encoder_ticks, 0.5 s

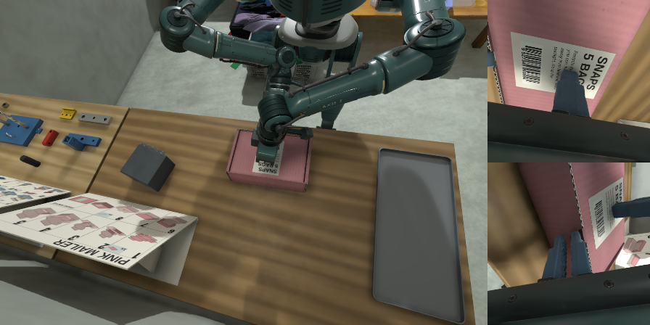R joints 93 14 -119 125 -153 88 29, 426 -13 68, 78 8 -62, 61 7 79, 8. L joints 96 12 -104 72 102 -72 -25, 536 1 93, 5 -14 -99, 99 12 4, 0. Torso joints 323. Base. Camera 802 133 702, -34 -28 -90, -35 92 -16
3106,2207,696,3473,306,3047,2383,8,3145,2180,864,2870,3205,1233,1765,0,323,0,0,2048

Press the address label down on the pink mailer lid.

3106,2207,697,3465,308,3040,2379,9,3153,2222,860,3038,3174,1256,1886,0,323,0,0,2048
